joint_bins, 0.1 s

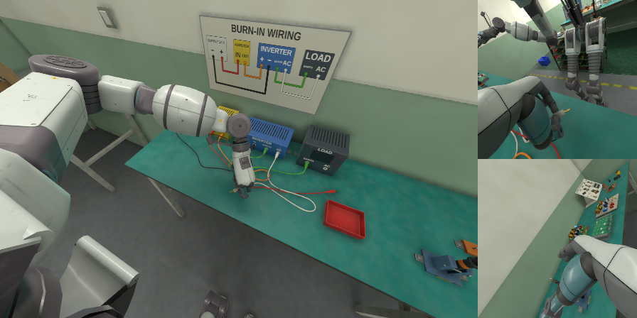R joints -7 9 70 144 71 -58 70, 361 -540 303, 88 44 -19, 43 -90 -12, 119, tips 21 -14 152, 30 130 154, 6 130 155. L joints 108 55 -109 116 -64 65 101, 466 166 58, -9 7 -99, 64 77 0, 0, tips 24 -46 133, 27 -71 136, 9 -55 79. Torso joints 469. Base. Head 26 51. Camera 190 34 624, 57 28 -77, 44 -90 0

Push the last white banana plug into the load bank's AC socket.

128 128 128 128 128 128 128 255 128 128 128 128 128 128 128 128 128 129 116 130 122 129 139 116 0 128 128 128 128 128 128 128 128 128 128 128 128 128 128 128
